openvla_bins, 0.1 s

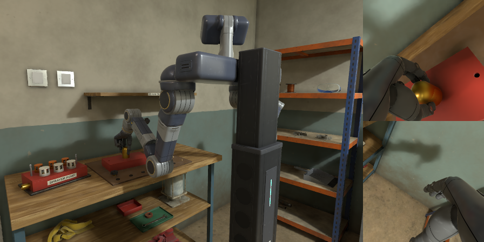R 531 94 1469, 0 99 13, -67 -10 74, 96, tips 15 -12 123, 21 106 124, 4 106 125, -13 107 122, -28 104 102. L -304 167 1155, 0 99 13, 68 9 -73, 31, tips 16 -23 124, 24 -69 125, 5 -70 125, -10 -40 62, -21 -40 56. Base. Camera 398, 0 -99 -13

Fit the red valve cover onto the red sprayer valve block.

128 128 128 128 128 128 255 128 128 128 128 128 128 128 128 128 128 128 128 128 128 128 124 119 124 128 126 128 45 128 128 128 128 128 128 128 128 128 128 128 127 128 128 128 128 128 128
